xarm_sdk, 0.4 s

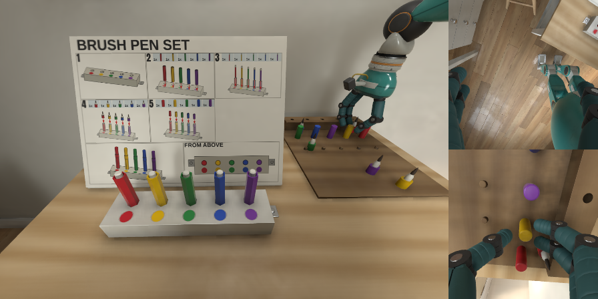R 425 -552 52, 1 0 -100, 97 -23 1, 25, tips 0 -22 145, 12 20 146, -12 20 146. L 313 357 419, 0 -1 -100, 1 -100 1, 126, tips 0 75 145, 12 -74 147, -12 -74 147. Base. Head -24 37. Camera 188 -36 279, 73 -33 -60, -41 -91 0
right.set_servo_cartesian([424.9, -551.8, 51.9, 179.4, -0.2, 76.5])
right.set_gripper_position(167)
right.move_thumb(0.0, -21.5, 145.3)
right.move_index(11.5, 20.4, 146.3)
right.move_middle(-11.5, 20.3, 146.2)
left.set_servo_cartesian([313.5, 357.4, 418.6, 179.7, -0.1, 0.3])
left.set_gripper_position(850)
left.move_thumb(0.0, 75.1, 145.5)
left.move_index(11.5, -74.1, 146.5)
left.move_middle(-11.5, -74.1, 146.5)
base.move(0.0, 0.0, 0.0)
head.move(-24.0, 36.6)

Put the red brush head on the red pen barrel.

right.set_servo_cartesian([424.4, -552.1, 45.6, 179.4, -0.2, 76.5])
right.set_gripper_position(154)
right.move_thumb(0.0, -19.6, 145.3)
right.move_index(11.5, 18.4, 146.4)
right.move_middle(-11.5, 18.8, 146.2)
left.set_servo_cartesian([313.3, 357.7, 418.2, 179.7, -0.1, 0.3])
base.move(-0.1, -0.1, 0.0)
